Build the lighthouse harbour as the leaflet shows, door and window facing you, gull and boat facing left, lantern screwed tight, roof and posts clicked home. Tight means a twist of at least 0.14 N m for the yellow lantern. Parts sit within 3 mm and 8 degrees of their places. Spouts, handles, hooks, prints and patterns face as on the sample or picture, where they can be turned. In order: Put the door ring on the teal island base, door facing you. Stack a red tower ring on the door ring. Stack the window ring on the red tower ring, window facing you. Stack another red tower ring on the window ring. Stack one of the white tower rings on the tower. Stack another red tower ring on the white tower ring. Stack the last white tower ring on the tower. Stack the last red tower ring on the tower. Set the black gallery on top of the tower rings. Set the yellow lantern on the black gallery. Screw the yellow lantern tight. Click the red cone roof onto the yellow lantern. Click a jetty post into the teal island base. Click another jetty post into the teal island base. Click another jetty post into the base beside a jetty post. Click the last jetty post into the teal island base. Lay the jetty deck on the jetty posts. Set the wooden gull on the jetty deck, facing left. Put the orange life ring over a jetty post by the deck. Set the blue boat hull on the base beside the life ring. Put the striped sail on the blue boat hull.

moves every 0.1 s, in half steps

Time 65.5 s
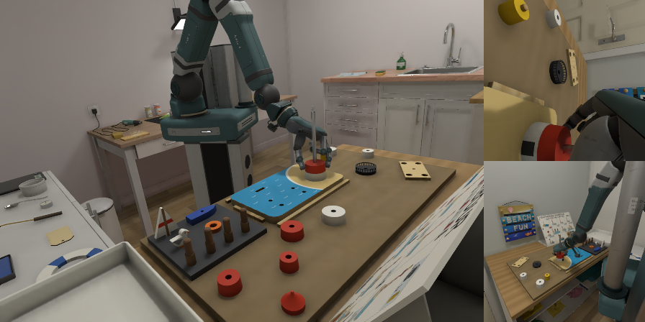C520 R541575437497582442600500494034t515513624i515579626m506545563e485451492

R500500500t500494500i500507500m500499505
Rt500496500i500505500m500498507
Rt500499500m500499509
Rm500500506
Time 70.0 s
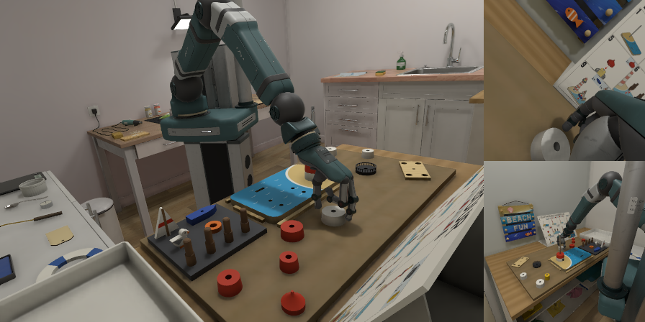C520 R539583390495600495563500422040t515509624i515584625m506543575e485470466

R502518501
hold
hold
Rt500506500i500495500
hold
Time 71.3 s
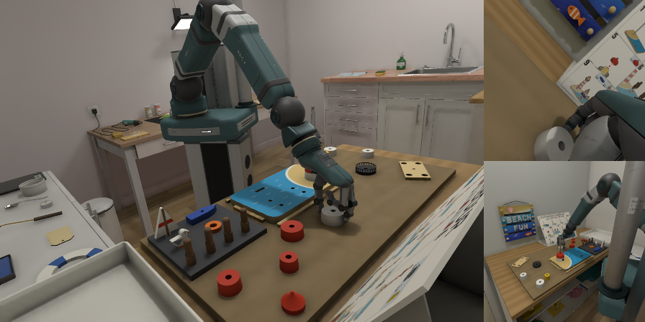C520 R540585390495600495563500422027t515517624i515575625m506543573e486472465

R500496500m500500497
R497474503t501514498i501487498m500500497
R494448508m500500497
R485426524m500500497
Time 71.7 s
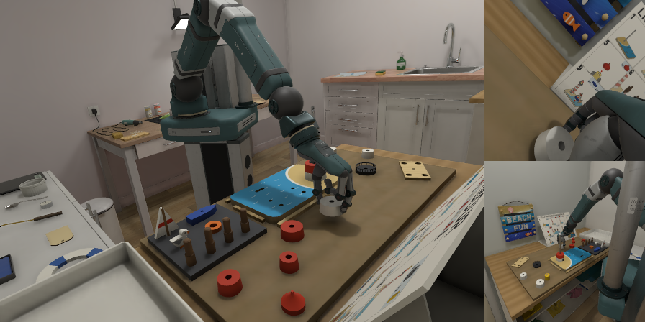C520 R539580390495600495563499422027t515518624i515575625m506543569e485468468

R477412536
R472406542m500500497
R472406547
R480410557502496501500m500500497
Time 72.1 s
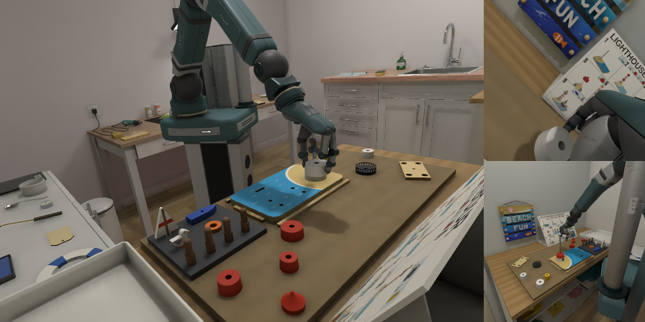C520 R534560399495600495563499422027t515518624i515575625m506543566e477454480

R489416567502494501500
R492420574502492501500m500501498
R495424577502492501500
R496426580502490501500
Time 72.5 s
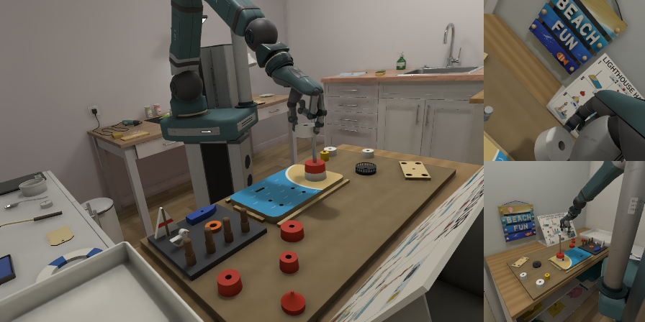C520 R532541416495600495567499426027t515518624i515575625m506544563e468443496

R500426581502490501500
R515436582502486501500
R529450580502484501500
R543476564502484501500
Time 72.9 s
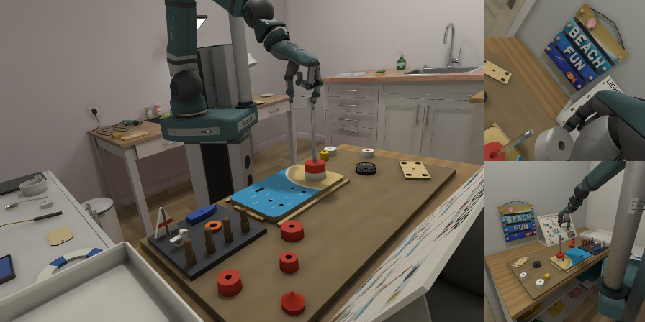C520 R535528433495600494575500433027t515518624i515575625m506544563e460438510

R549498542502486501500
R534506522
hold
hold
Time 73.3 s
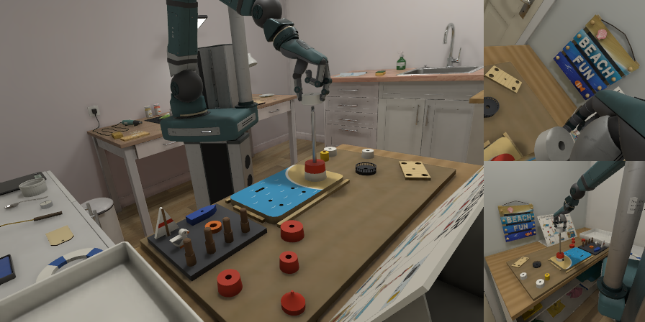C520 R541529437495600495578500437027t515518624i515575625m506544563e461438510

R501500503
hold
hold
R501504498t500510498i502489498m500501499
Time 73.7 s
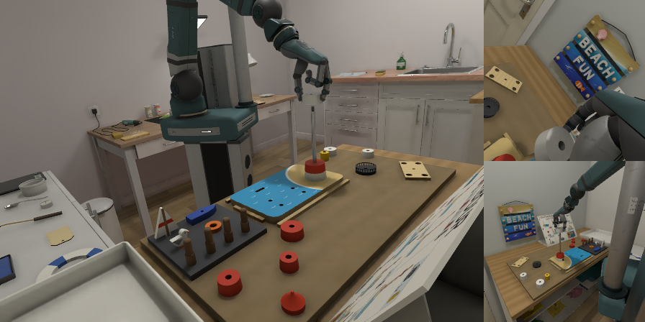C520 R541529437496600495578500437027t515518624i515575625m506544563e461438510

R502510496t499509499i501490499
R503516497t499508499i501492499
R500520500t500507499i501493499
R499526502m500500501
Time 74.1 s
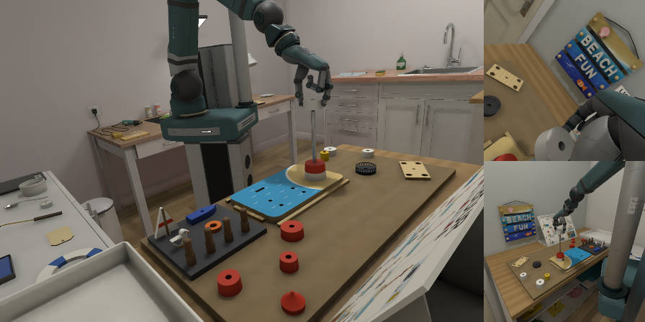C520 R541533437495600495578500437028t514517624i516575625m506545563e463438509

R500530500t501506499i500494499
R499526497504508495500m500499501
R497518497509518491500m500499501
R496512498512524488500t501506500m500499501
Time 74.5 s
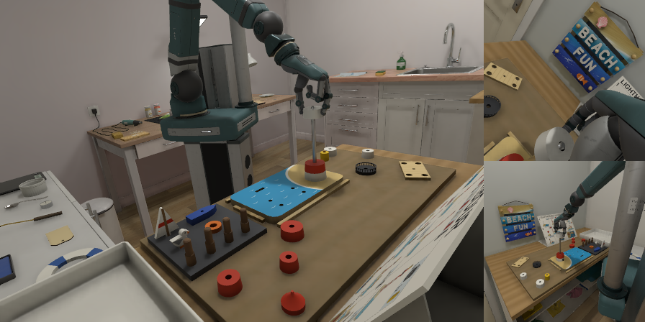C520 R541538436498600498573500432028t514516624i515575625m506545564e464439507

R496508498513526486500i501495500m500500501
R496506498511528485500m500500501
R496506498512528484500
R496508498512528484500
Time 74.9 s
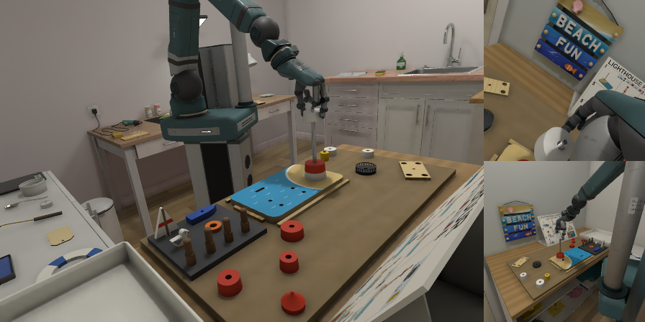C520 R541540436512599508556500417028t514517625i515575626m506544565e464439507

R496508498510528483500
R496508498511528481500
R494508499509528480500
R494510499507526479500
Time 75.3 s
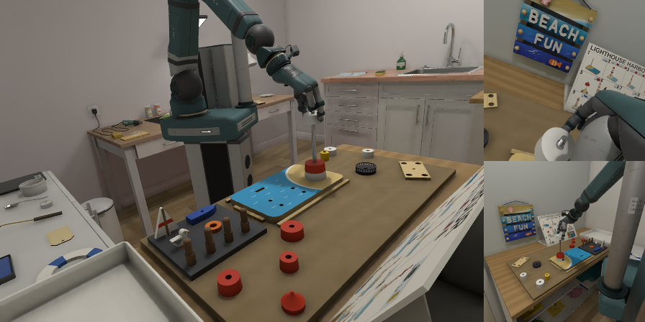C520 R541541436528595511537500407028t514516625i515575626m506544565e464439507

R496510500507526479500
R496510500508526477500
R496516500506524477500
R497542501503514484500
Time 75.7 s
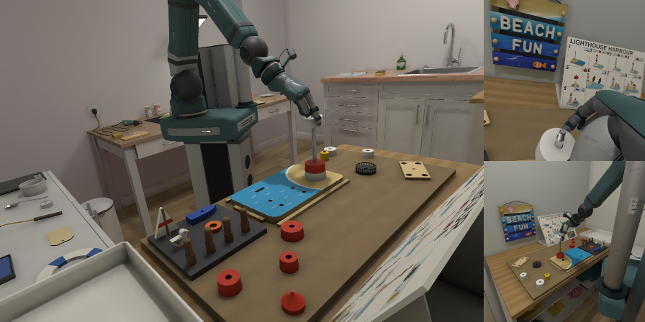C520 R540543436544589509521500402028t514516625i515575626m506544565e463439507

R498572499501506494500
R501590498501502498500
R500590500
R497578501
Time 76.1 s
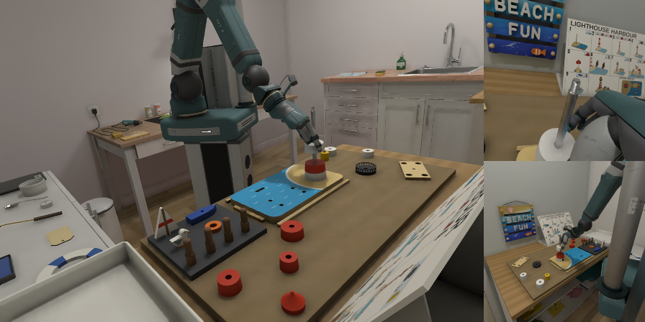C520 R540563436547588509518500402028t515516625i515575626m506544565e473444497

R498562499
R500536500t502506499i500495499m500500501
R500514500t502505499i500496499
R498504499t500502500i500499500
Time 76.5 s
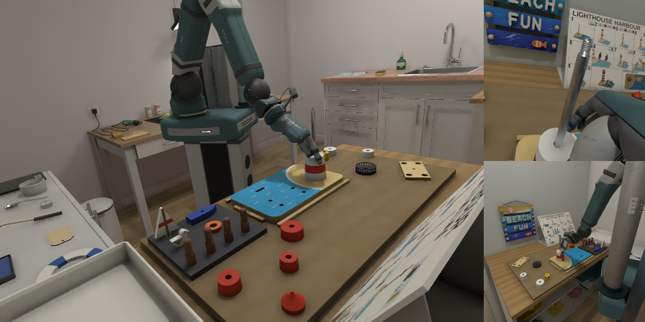C520 R540570436547588509518500402028t515516624i515575626m506544566e478448491

Rt499499500i500501500m500500499
R500502500t499497500i500503500m500500499
Rt499495500i500505500
Rt499493500i500509500m500499504
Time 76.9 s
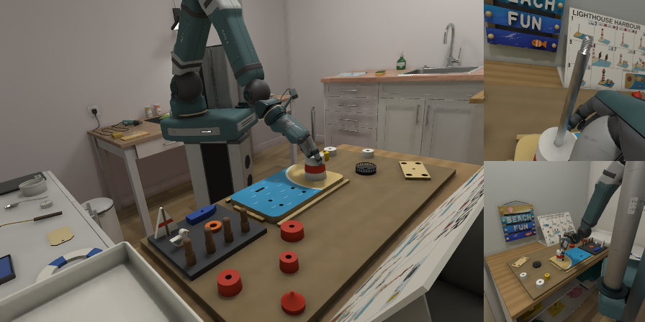C520 R540570436547588509518500402035t515512624i515579626m506544565e478448491

Rt500496500i500506500m500500506
Rt500499500m500500506
Rm500500505
hold
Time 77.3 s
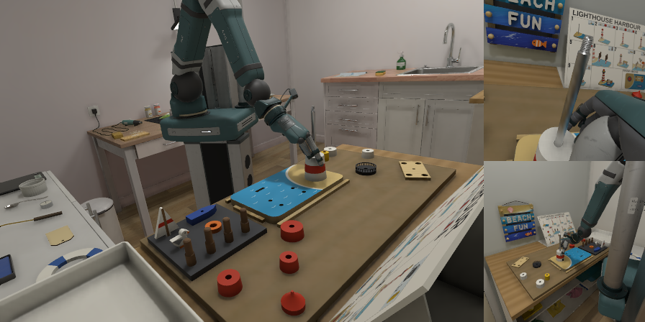C520 R540570436547588509518500402039t515510624i515584626m506544573e478448491

Ri500499500m500500502
hold
Rm500500501
R498496499
R492474494500502500500
R481452484500506500500
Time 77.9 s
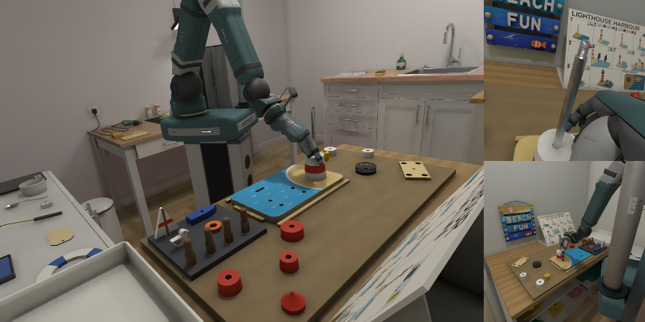C520 R540568436547588508518500402039t515510624i515583626m506544574e476447492

R462448463500512500500t500504500i500496500m500500499
R445458437501520498500t501500500i500500499m501500500
R445488419501522498500i500501500m500500501
R447518409500522500500t500499500m500500501
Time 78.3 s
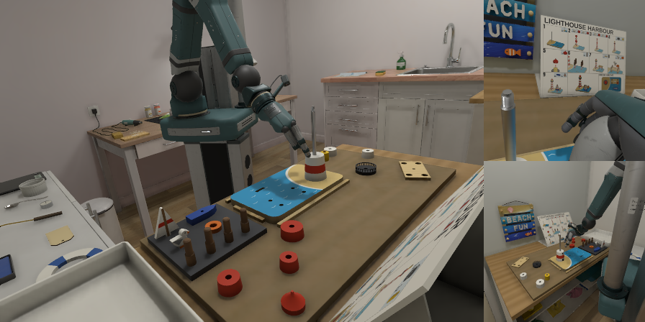C520 R530560424549587503505500400037t515511625i515582625m507544574e470444493

R451536407498520499500
R451540407498520499500
R451542407498518499500
R451544407498518499500
